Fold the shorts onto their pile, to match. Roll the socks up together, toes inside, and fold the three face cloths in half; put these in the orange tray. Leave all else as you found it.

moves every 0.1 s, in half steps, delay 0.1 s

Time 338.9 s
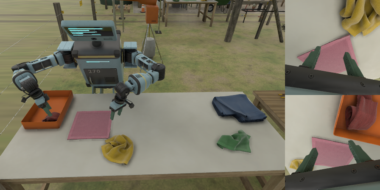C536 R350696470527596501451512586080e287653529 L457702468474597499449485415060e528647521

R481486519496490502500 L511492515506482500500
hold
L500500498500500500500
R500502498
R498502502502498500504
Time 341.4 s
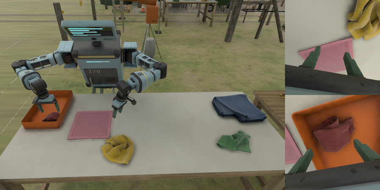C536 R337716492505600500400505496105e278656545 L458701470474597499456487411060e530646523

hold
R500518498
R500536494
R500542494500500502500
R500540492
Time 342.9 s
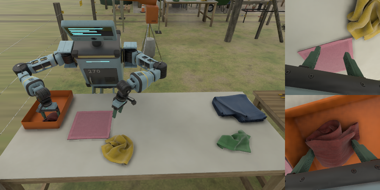C536 R338731490501600500400501495095e280661541 L458701470474597499456487411060e530646523

hold
R502502500500500502497
hold
R502502500500500502497
hold
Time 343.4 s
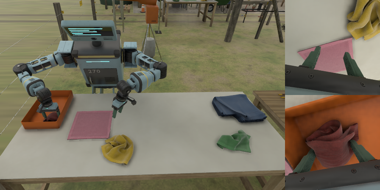C536 R338731490500600500400500495086e281661540 L458701470474597499456487411060e530646523

R502500500500500500497
R502500500
R502500500500500500497
hold
R500500500500500500497
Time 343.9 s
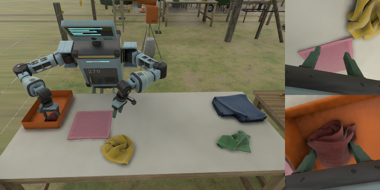C536 R339732490500600500400500495080e281662540 L458701470474597499456487411060e530646523

hold
R500500500500500500497
hold
R500502500500500500497
hold
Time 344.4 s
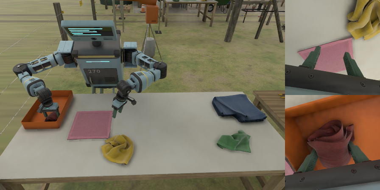C536 R339732490500600500400500495071e281662540 L458701470474597499456487411060e530646523

R500500500500500500497
hold
R500500500500500500497
hold
R498500500500500500497
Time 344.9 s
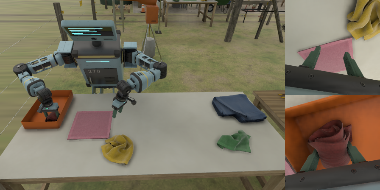C536 R339732490500600500400500495065e281662540 L458701470474597499456487411060e530646523

hold
R500500500500500500497
hold
R500500500500500500497
hold
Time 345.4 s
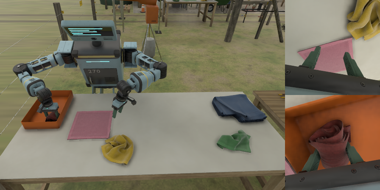C536 R338732490500600500400500495057e281662540 L458701470474597499456487411060e530646523

R500500500500500500497
hold
R500500500500500500497
hold
R500502500500500500497
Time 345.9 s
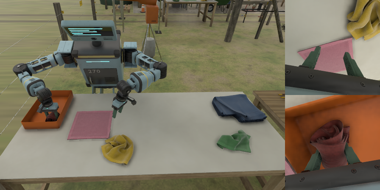C536 R338732490500600500400500495051e281662540 L458701470474597499456487411060e530646523

hold
R500500500500500500497
hold
R500500500500500500497
hold
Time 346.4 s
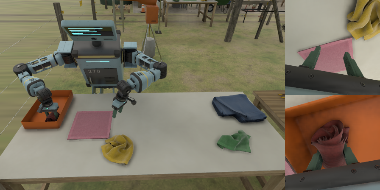C536 R338732490500600500400500495043e281662540 L458701470474597499456487411060e530646523

R500502500500500500497
hold
R500500500500500500497
hold
R500500500500500500497
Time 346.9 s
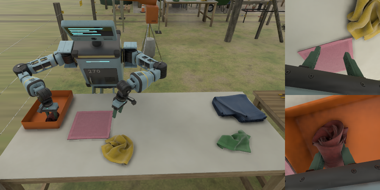C536 R338732490500600500400500495037e281662540 L458701470474597499456487411060e530646523

hold
hold
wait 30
R502488496501500486500
R506474492501500472500
R506466490502500466500
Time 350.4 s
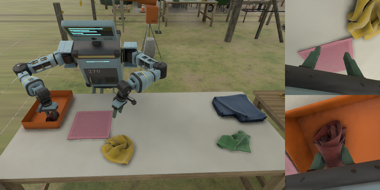C536 R339730490507600500400507495035e280661541 L458701470474597499456487411060e530646523

R509468488502500466500
R510480491502500468500
R514494495501498470500
R516500495500500470500
R516502495502500470500
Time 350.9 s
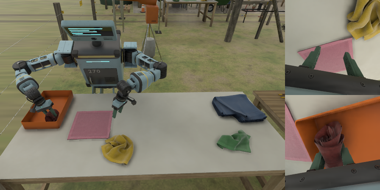C536 R343725487540592502408540495035e276660548 L458701470474597499456487411060e530646523

R514500497501500472500
R514498495501500472500
R514500497501500472500
R514502497501500474500
R506506496499500482500
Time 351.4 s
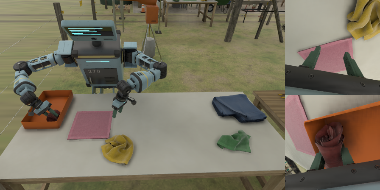C536 R346725486562578503422562496035e276662550 L458701470474597499456487411060e530646523

R498512498501500490500
R494516500500500494500
R494516500500500496500
R496510500
hold
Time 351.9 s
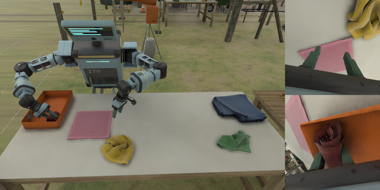C536 R346728486567574503426567496035e276664550 L458701470474597499456487411060e530646523

hold
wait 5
R502498500501500490500
R504498500501500480500
R504496500501500476500e500504502
R504496500501500476500
